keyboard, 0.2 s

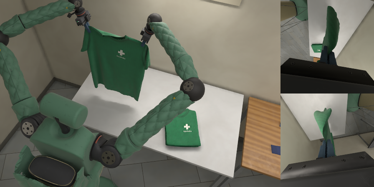R 44 1038 1186, -29 95 10, -33 0 -94, 3. L -325 1038 1316, 29 95 -10, 34 0 94, 3. Base. Camera 2609, 2 80 60, 100 -2 0

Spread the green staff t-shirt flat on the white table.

R> d1 f1 w2 x3 L> d1 f1 w2 x1
